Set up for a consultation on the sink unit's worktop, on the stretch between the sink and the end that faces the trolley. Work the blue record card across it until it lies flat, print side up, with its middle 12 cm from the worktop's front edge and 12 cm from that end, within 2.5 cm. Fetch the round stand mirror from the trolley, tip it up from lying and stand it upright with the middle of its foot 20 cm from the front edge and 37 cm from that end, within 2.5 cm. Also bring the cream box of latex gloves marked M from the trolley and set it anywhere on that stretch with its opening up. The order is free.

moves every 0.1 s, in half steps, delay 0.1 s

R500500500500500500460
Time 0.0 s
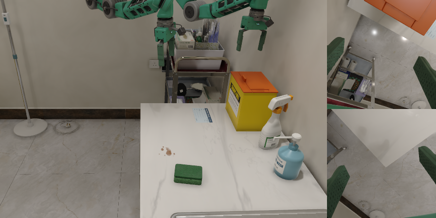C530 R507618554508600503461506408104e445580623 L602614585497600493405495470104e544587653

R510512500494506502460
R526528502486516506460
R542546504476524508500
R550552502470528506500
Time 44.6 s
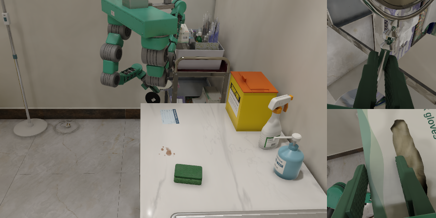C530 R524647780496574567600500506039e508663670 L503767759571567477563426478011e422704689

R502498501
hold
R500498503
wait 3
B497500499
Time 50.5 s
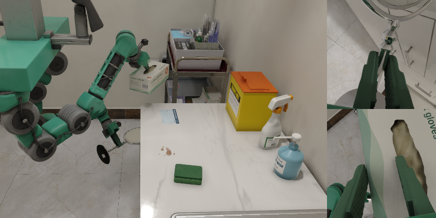C530 R482647593529574561590500457039e417664505 L450767589554567449548426453011e347704560

R565500379500528500500
R566500375498530499500
R569498372499530498500
R569500374500530500500
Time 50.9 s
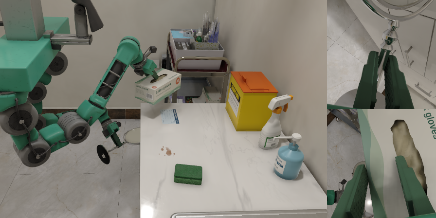C530 R496647566541574553579500438039e418669493 L450767589554567448548426453011e347704560

R571500372500530500500
R571500372498530499500
R573500373499530498500
R572500375499530498500
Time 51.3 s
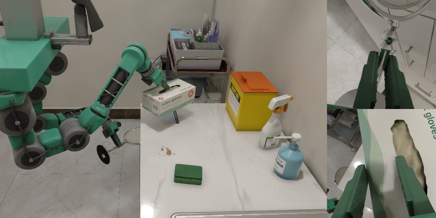C530 R508648544550574545567501425039e420670487 L450767589554567448548426453011e347704560

R572502375500530500500
R572500377500530500500e517490463 Le500502500
R571502381498528499500
R569502386499526498500
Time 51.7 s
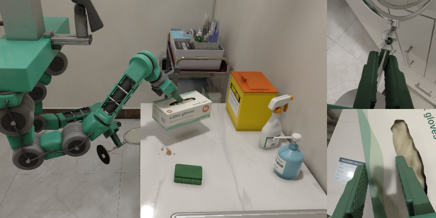C530 R523648519558574534550501413039e424670479 L450767589554567449548426453011e347704560

R568502392499524498500
R568502397501524498500
R570502399498524499500
R570504399498522499500
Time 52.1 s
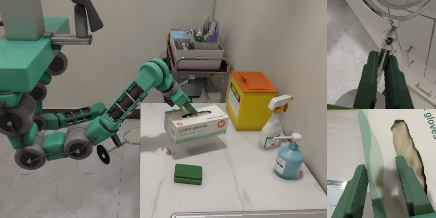C530 R538649496563574523533501406039e430667472 L450767589554567449548426453011e347704560

R571504402499522498500
R575506405501520498500
R578508408501520498500
R579508410498518499500
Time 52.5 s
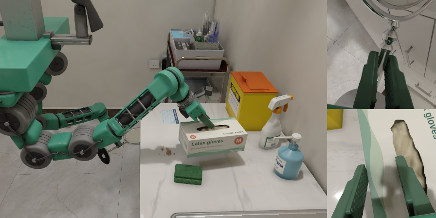C530 R552651476566574514520501402039e437663466 L450767589554567449548426453011e347704560

R581506411498518499500
R581506413499518498500
R578514416499518498500
R571522426499514498500
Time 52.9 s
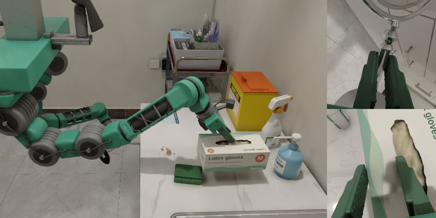C530 R566653461567574507509501400039e444658462 L450767589554567449548426453011e347704560

R552538448500510500500
R534550468500506500500
R517554490498504499500
R508550500
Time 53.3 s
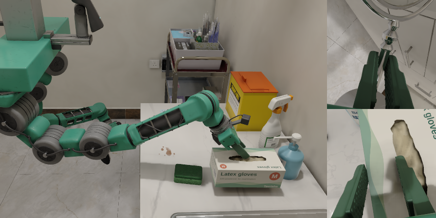C530 R576661451567574502503501400039e449655458 L450767589554567449548426453011e347704560

R503538503
R502528501
hold
R500502500
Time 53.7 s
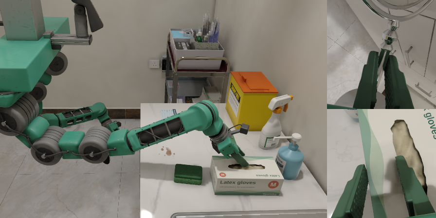C530 R576669451567574501502500400039e448660459 L450767589554567449548426453011e347704560

hold
hold
R502502501502500501513
hold
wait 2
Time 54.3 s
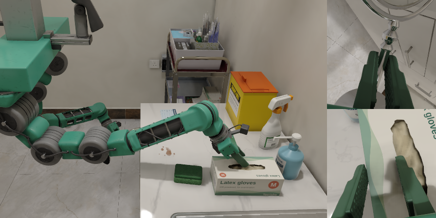C530 R576669451567574502502500400041e448660459 L450767589554567449548426453011e347704560

hold
hold
R498494499
R494472498
R485446496500500500518
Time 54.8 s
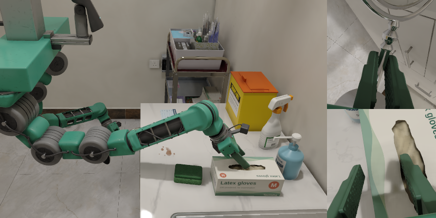C530 R576668451567574502502501400052e448660459 L450767589554567449548426453011e347705560

R469430491500502500500
R445438480500504500500
R419458469499508502500e460520493
R404476463499510502500e446532491
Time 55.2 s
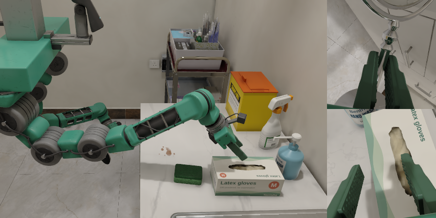C530 R569655448568574500500500400062e444659457 L450767589554567449548426453011e347704560

R401484462499510502500
R410488464500510500500
R429490472500508500500
R455494483
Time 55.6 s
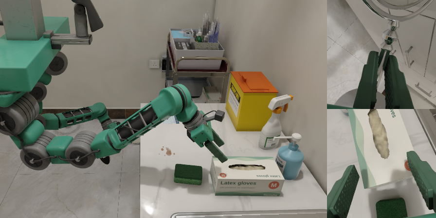C530 R552652442568574496494500400070e436664456 L450767589554567449548426453011e347704560

R477496492499502502500
hold
hold
hold
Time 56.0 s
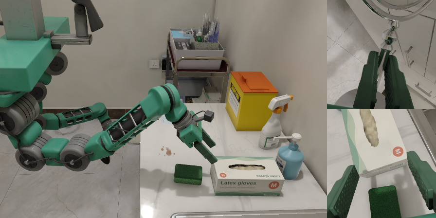C530 R546651439567574495492500400070e433666456 L450767589554567449548426453011e347704560

hold
hold
R501500498
hold
hold
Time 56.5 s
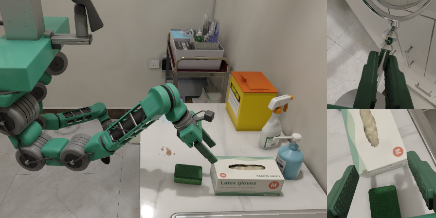C530 R546651439567574495492500400070e433666456 L450767589554567449548426453011e347704560

hold
L504470501499500496500
L508436502497502489500
L514396502497502482500
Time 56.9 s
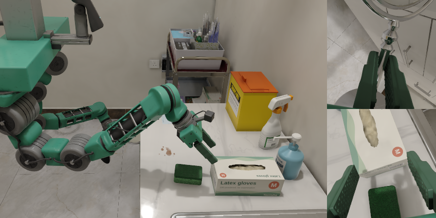C530 R546651439567574495492500400070e433666456 L451761589556565448545424453011e347704559

L518374501495504480500
L523356500494504476500
L523350498493506473500
L524348494493506473500
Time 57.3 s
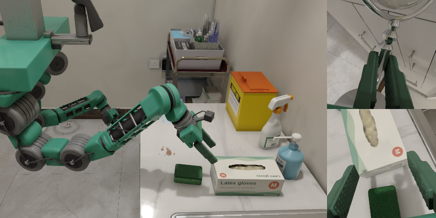C530 R546651439567574495492500400070e433666456 L454735589563554444532416455011e347702557

L525350492495506474500
L529348487495506474500
L530352483495508474500
L534354476497508474500
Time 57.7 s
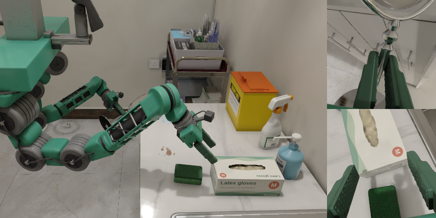C530 R546651439567574495492500400070e433666456 L459709587569542441517412456011e349701559

L535356470499510475500
L535366464499510475500
L536384462500510477500
L534406462501510482500
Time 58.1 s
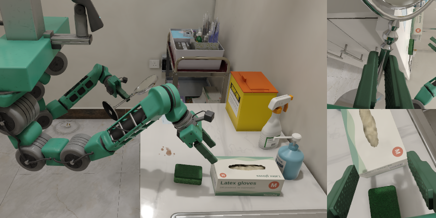C530 R546651439567574495492500400070e433666456 L466679580571529435497410456011e355704569

L532418459502510484500
L541414449505510481500
L551406435508508477500
L561404422513506475500
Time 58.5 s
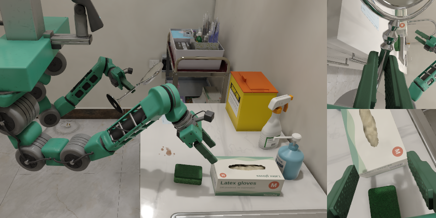C530 R546651439567574494492500400070e433666456 L475662569569523432483413454011e364705578

L570408414518504472500
L573420408521500471500
L573432410523496471500
L563450422522494475500
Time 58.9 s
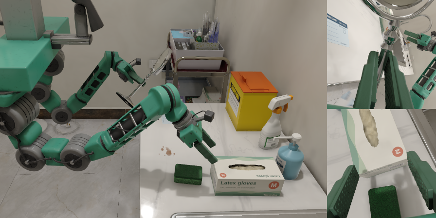C530 R546651439567574494492500400070e433666456 L487648554572519433468423444011e376705584

L554464434521494479500
L559472431521492479500
L568474419525490478500
L578480406528488475500
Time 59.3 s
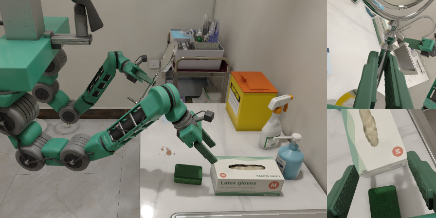C530 R546652439567574495492500400070e433666456 L500640537579517440460440431011e392703581

L579488402528486473500
L575498405528486475500
R500502500 L569506411527486477500
L565512416525486478500
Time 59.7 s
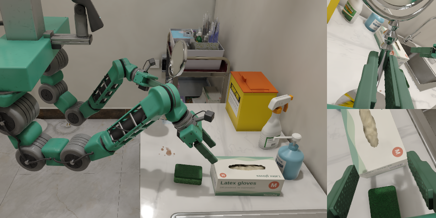C530 R546651439567574494492500400070e433666456 L514638520585513449458459419011e400701574

L566520419524484480500
L564526418522484481500
L562530420522484481500
L562532420524486480500
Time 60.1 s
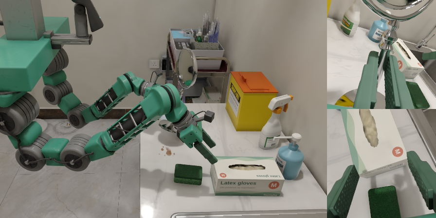C530 R546652439567574494492500400070e433666456 L526642504591508460463478410011e405698565

L560532421524486482500
L554532432519486483500
L544534446516488486500
L530540467
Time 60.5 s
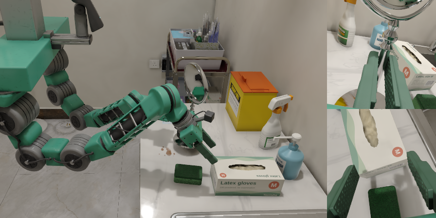C530 R546651439567574494492500400070e433666456 L538649487596500470471497404011e411694555

L516542488505498497500
L508536500
L505526504
L503512503
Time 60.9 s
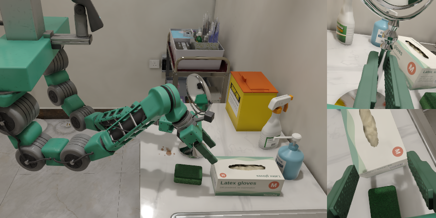C530 R546652439567574495492500400070e433666456 L540655486596500471471499404011e411695555

hold
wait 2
L499500502
hold
hold
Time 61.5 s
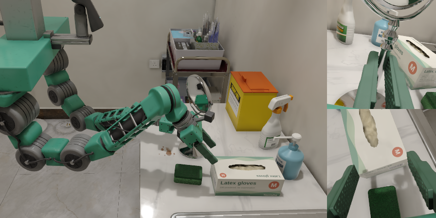C530 R546652439567574495492500400070e433666456 L540655486596500471471500404011e411695555

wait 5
L500498500500500500517
L500500500
hold
hold
hold
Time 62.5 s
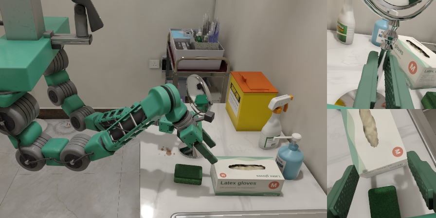C530 R546652439567574495492500400070e433666456 L540655486596500471471500404017e411695555

hold
L500500500500500500540
L488502505500500500540
L468506510500498500537
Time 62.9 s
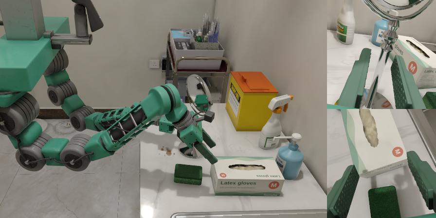C530 R546652439567574495492500400070e433666456 L540655486596500471471500404036e410696555

L446508516
L428502519
L419494523
L414482526
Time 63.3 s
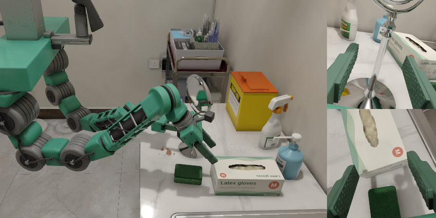C530 R546652439567574495492500400070e433666456 L529656489596500472472500404069e402701560

L409474527
L409468527
L421472523
L439478518
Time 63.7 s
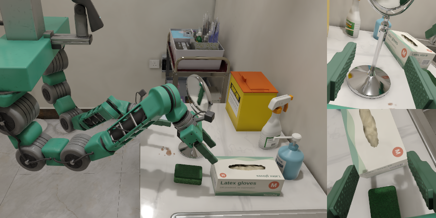C530 R546652439567574495492500400070e433666456 L511651495596500472472500404070e392705566

L462486510
hold
hold
hold
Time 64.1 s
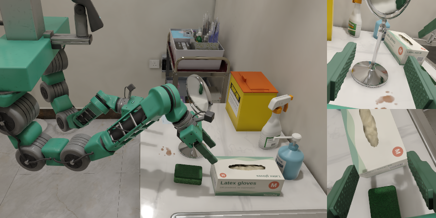C530 R546652439567574495492500400070e433666456 L504649497596500472472500404070e389705567

hold
hold
hold
hold
